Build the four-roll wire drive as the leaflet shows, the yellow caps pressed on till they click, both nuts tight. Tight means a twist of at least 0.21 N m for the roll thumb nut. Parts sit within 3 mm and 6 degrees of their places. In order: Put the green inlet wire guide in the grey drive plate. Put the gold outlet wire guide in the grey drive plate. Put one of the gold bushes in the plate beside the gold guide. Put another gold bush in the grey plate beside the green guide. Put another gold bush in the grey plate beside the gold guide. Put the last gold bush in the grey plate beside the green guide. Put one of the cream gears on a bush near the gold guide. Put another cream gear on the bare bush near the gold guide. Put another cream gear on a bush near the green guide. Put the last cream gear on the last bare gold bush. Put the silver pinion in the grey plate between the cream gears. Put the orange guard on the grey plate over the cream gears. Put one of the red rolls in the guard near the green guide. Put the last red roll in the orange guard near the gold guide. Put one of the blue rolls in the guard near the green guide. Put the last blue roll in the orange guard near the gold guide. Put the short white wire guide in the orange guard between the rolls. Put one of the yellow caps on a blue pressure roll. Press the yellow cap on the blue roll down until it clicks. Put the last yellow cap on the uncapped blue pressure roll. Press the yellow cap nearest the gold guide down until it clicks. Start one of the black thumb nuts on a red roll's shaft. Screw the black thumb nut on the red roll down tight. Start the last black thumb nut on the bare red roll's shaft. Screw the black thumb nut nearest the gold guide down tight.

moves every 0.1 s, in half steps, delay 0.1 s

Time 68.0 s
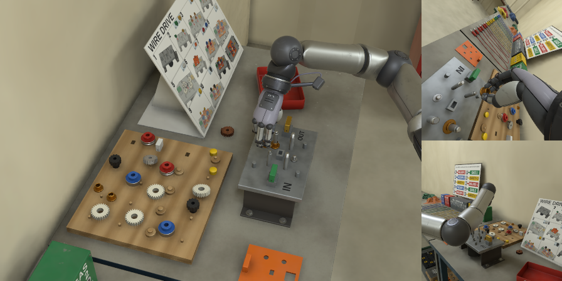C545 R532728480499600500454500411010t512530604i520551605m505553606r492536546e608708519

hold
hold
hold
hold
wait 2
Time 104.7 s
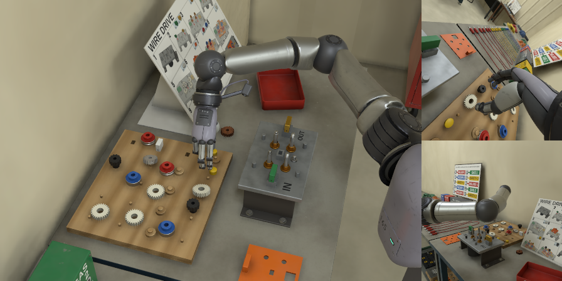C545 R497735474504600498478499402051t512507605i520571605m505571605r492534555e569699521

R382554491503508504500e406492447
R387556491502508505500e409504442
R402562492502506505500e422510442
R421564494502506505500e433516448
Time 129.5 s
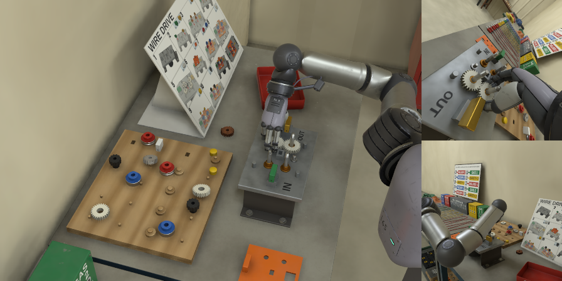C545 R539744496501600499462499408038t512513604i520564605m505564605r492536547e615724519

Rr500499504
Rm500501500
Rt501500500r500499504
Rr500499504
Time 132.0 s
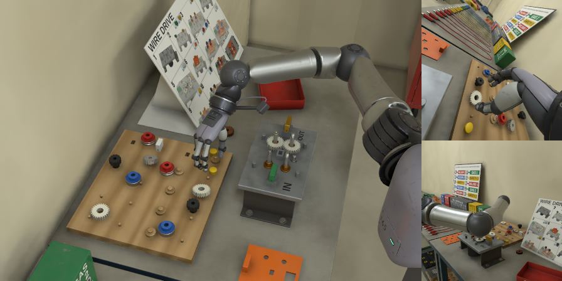C545 R499743476501598478434484427051t513508604i520571605m505571605r492534555e583707525

R486560492
R496538498
hold
hold
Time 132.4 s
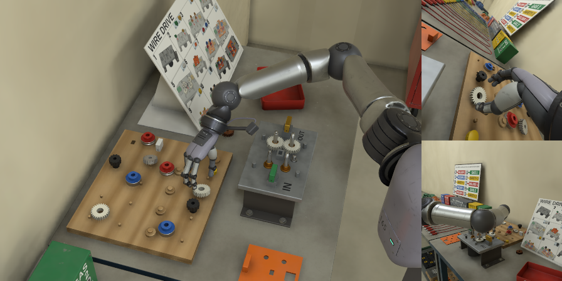C545 R495754474500597476431482430051t513508604i520571605m505571605r492534555e579706524

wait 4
R502498496
hold
hold
hold
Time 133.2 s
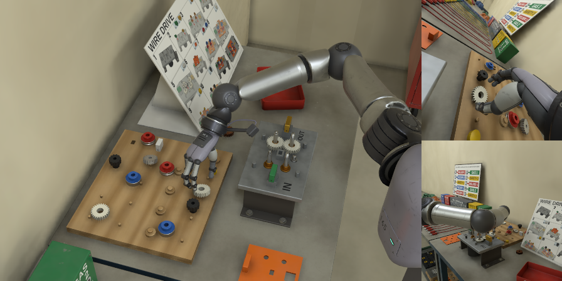C545 R495754474499597476431482430051t513508604i520571605m505571605r492534555e579706524

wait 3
R499514497t500503500i500499500m500499500
R496526495t500508500i500497500m500497500r500500499
R497534494501500498500t500503500i500499500m500499500r499500500
R498528492t500508500i500496500m500496500r500500499
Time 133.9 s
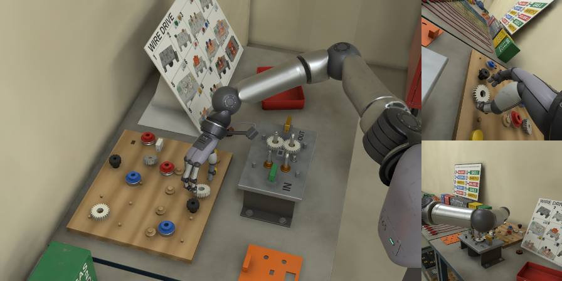C545 R495756474500597476431482430048t513510604i520570605m505570605r492534555e579706524

R501518494t500498500i500499500m500499500r500500501
hold
hold
Rt500504500i500496500m500496500
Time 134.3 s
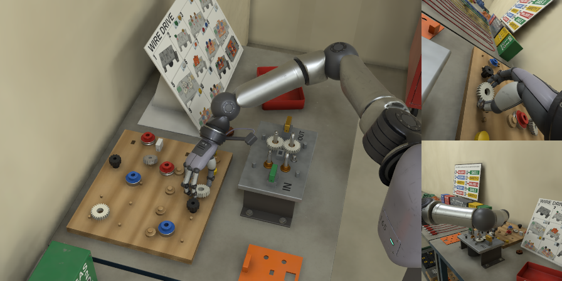C545 R495760473500597476431483430044t513512604i520568605m505568605r492534556e577705524

Ri500495500m500495500
Ri500495500m500495500
Rt500504500i500495500m500495500
Rt500504500i500498500m500498500r500500499
Rt501509498i499496499m500497499r500500498
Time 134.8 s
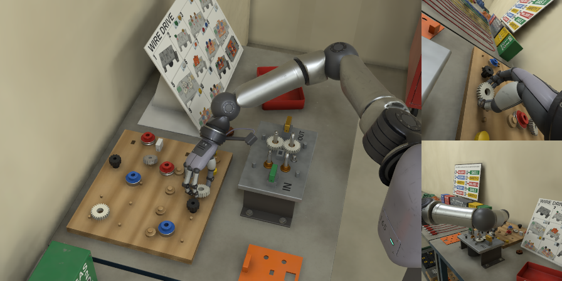C545 R495760473500597476431483430035t513515605i520563606m505563605r492534556e577705524

Rt501514497i499494499m500495498r500500497
hold
Rt501514497i500492498m500493498r500500498
Ri499491498r500500498
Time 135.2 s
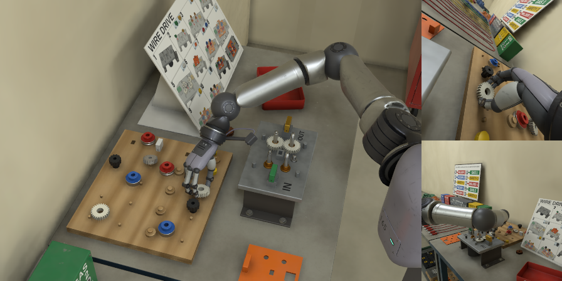C545 R495760473500597476431483430032t513518604i520563605m505563605r492534553e577705524

Rr500500498
Ri499492499r500500498
hold
Rr500500498
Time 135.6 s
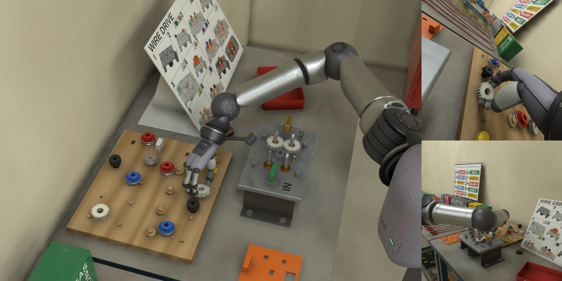C545 R495760473500597476431483430032t513518604i520562605m505562605r492534551e577705524

R501494498
R501474498
R503448499t500514497r500501498
R512416499502496501500
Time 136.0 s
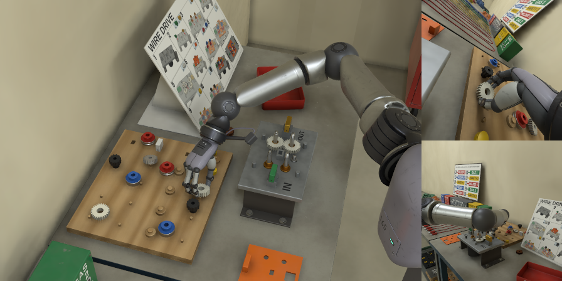C545 R495760473500597476431483430032t513518604i520562605m505562605r492534549e578705524

R525396500504490502500
R552392501507482504500
R576400502511474506500t502514497r500501499
R596418504512466507500
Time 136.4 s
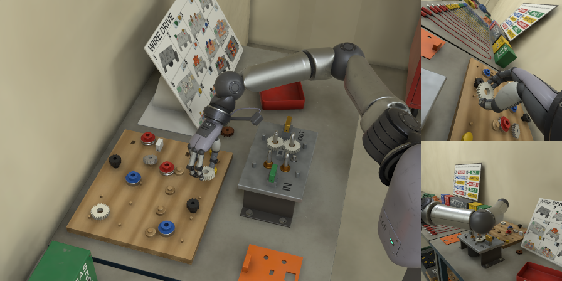C545 R497745473500597477433483427032t512518604i520562605m505562605r492535548e582707525

R606434505515460506500
R611452505516458504500
R611466505516458504500
R611478505516458504500
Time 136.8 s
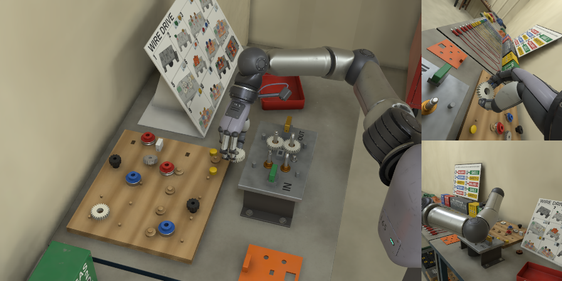C545 R516730475499599486453488413032t512518604i520562605m505561605r492536547e592712525

R609486504515458501500
R598490503513462500500
R583496502512466499500
R559506500508476498500
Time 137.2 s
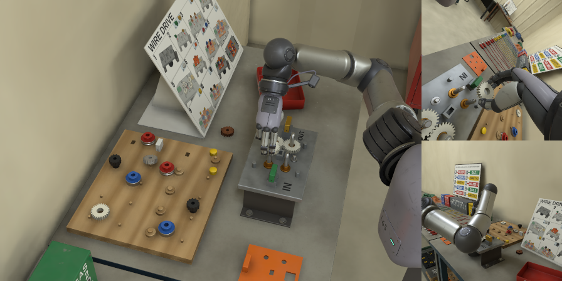C545 R535727476499600496475496403032t512518604i520562605m505561605r492536547e600718524

R537516499505484498500
R517514498
hold
hold
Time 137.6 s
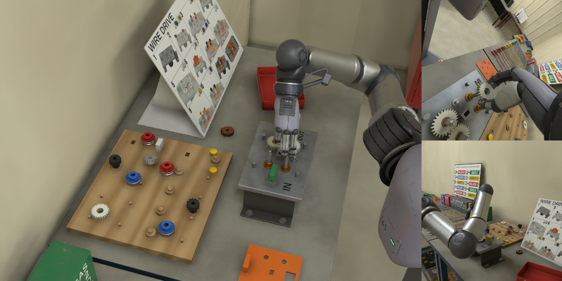C545 R544729477499600500487500401032t512518604i520562605m505561605r492536547e605721522

R499500497
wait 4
R498500499
hold
hold
R499500497
hold
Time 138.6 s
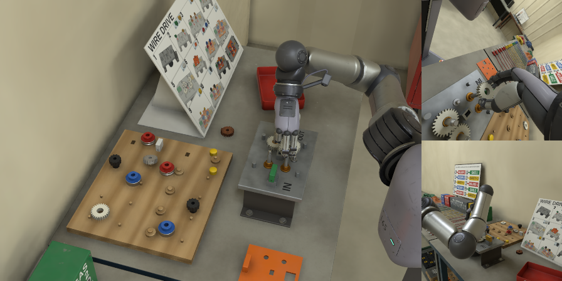C545 R544729477500600500487500401032t512518604i520562605m505561605r492536547e605721522

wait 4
R499500497499498497500
R498504499498496495500
R498506499497496494500
R497508501497496494500
R497516501495496497500
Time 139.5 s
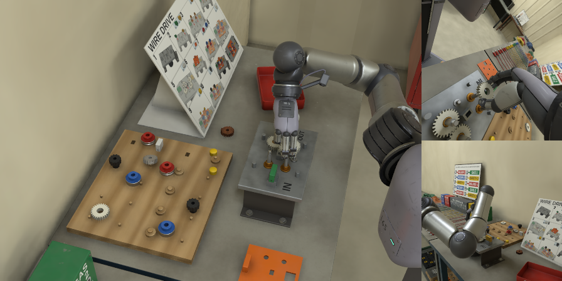C545 R544730477502600499489499401032t512518604i520562605m505561605r492536547e604720523

R497526501492498498500
R499538502488500501500t503514497m500495499r500501500
R502546501487500502500
R502542501488500505500
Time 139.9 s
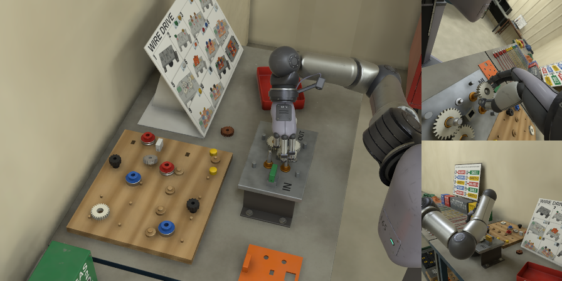C545 R543733477504600495490495401032t512518604i520562605m505561605r492536547e606721522

R502534501491500504500
R500522500
R500514500497500501500
R499506497
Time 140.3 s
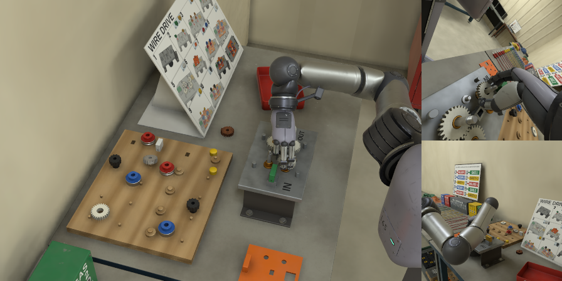C545 R544741478502599488490488401032t514518604i520562605m505561605r492536547e610724520

R498502495
R498502492503500499500
R498500492508500498500t500514497
R498500492514500496500
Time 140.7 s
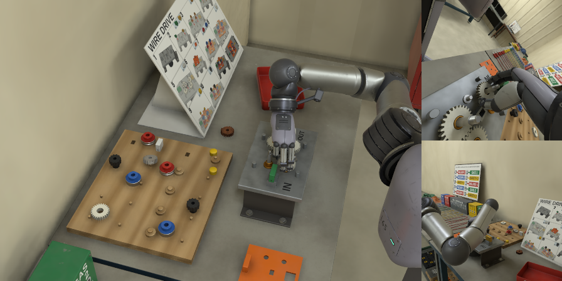C545 R544742477502599487491487401032t514518604i520562605m505561605r492537547e610724520

R497500494516500495500
R498500495514500496500
R499500497508500498500
R500500500
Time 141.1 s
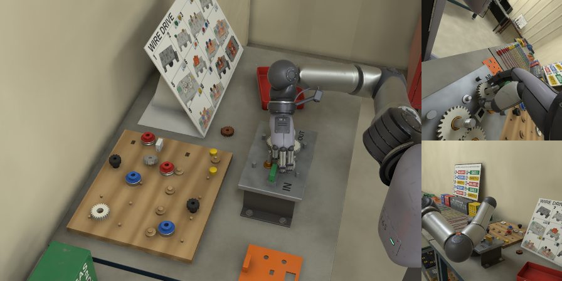C545 R543742477504600496490496401032t513517604i520562605m505561605r492537547e608722521

hold
R500500500
hold
hold
R499506497
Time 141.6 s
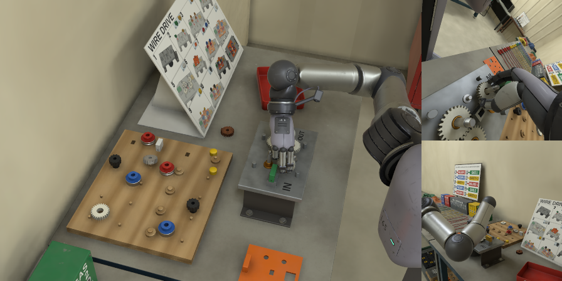C545 R543742477505600497490498401032t513518604i520562605m505561605r492537547e608722521

R499512497501500498500t500510498i499494499m500497499
Rt500504500i500498500m500499500
Rt500499500i500501500m500501500
Rt500498500i500502500m500502500
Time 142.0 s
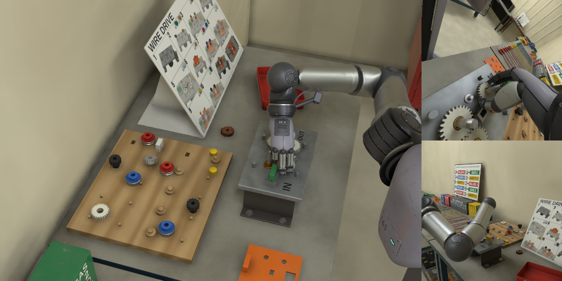C545 R544744477505600497490498400032t513517604i520563606m505562605r492537547e608721521

Rt500497500i500503500m500503500
Rt499496500i500504500m500504500
Rt499496500i500503500m500503500
hold
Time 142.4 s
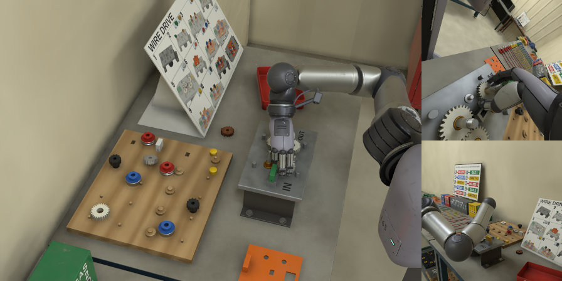C545 R543744477505600497490498400038t514515604i520566606m505565605r492537547e608721521

Rt499497500
Rt499497500
Rt498497500
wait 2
R499478497
R499456497
R499428497t498498499
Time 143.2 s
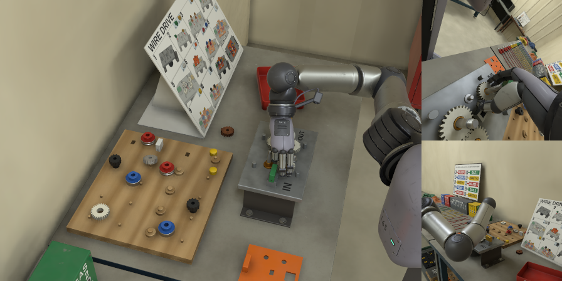C545 R544743477505600497490498401043t514512604i520568606m505567605r492537547e608721521

R495416497500502500500t499496500i500504500m500504500r500499502
R480424494500510500500t500497500r500498505
R462446491503520499500m500504500r500498506
R433474484503534499500t501499500r500498506
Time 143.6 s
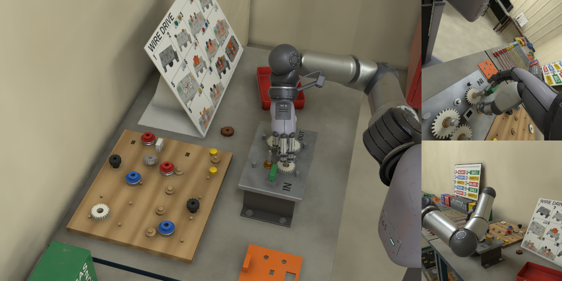C545 R542730477505600497488498401049t512508604i520570606m505569605r492535549e603719523

R408492480503546499500
R390506477504556502500r500500503
R381512477504562502500
R377516475504564502500
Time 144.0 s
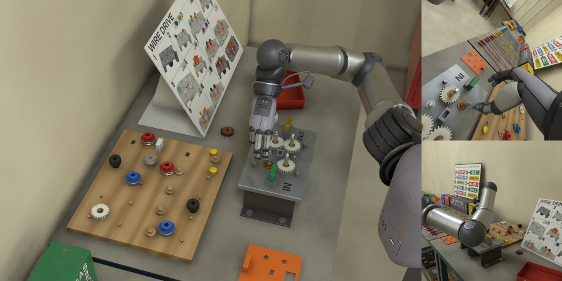C545 R531727475505600498468500405051t513508604i520571606m505571605r492533554e594712525

R375518476504564502500
R376520474504564502500
R377524475504564502500
R377526475503564504500
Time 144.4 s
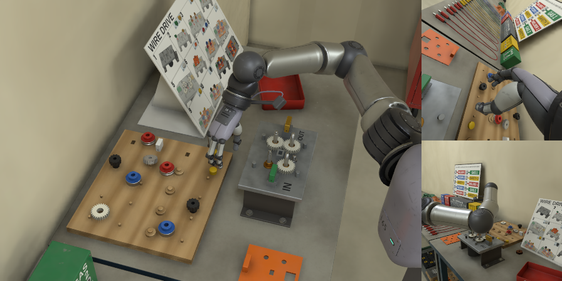C545 R509730471505600498435502424051t513508604i520571606m505571605r492534555e581704524

R379530476504564505500
R378532477504564505500
R379532476503564504500
R379534476503564504500
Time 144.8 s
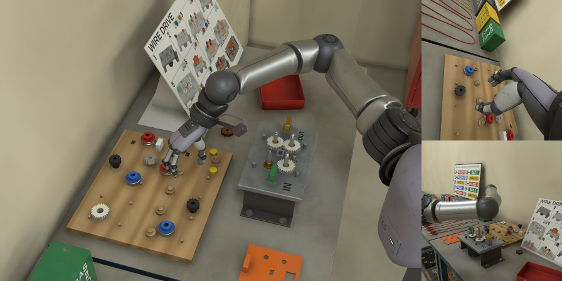C545 R484735466503600499409503460051t513508604i520571606m505571605r492534555e565696519

R379534476503564504500
R379534476503564504500e399482414
R378532477503564504500e401494401
R381534477503562504500e402502386
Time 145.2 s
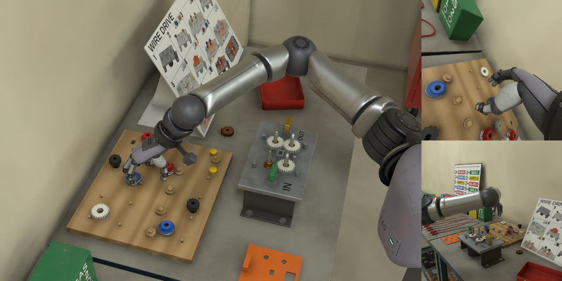C545 R463741462502600499400502497051t513508604i520571606m505571605r492534555e547690507

R384534478504560505500e410516376
R401540481503552504500
R424546484503542504500
R455550491503526504500
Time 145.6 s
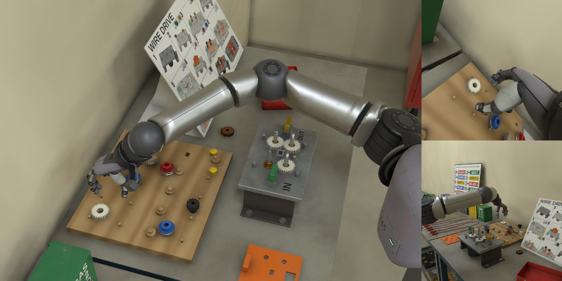C545 R442747458501600499406501533051t513508604i520571606m505571605r492534555e530692486

R480546496
R496532500502504501500
hold
hold
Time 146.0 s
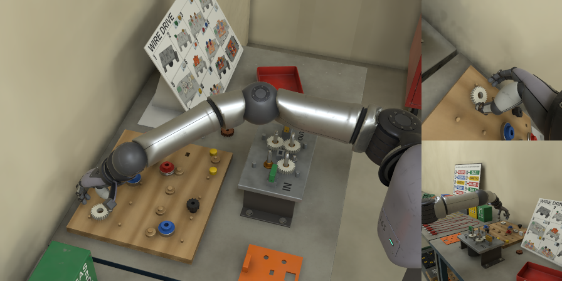C545 R436755457500600500410500544051t513508604i520571606m505571605r492534555e526697476

hold
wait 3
R504496500
hold
hold
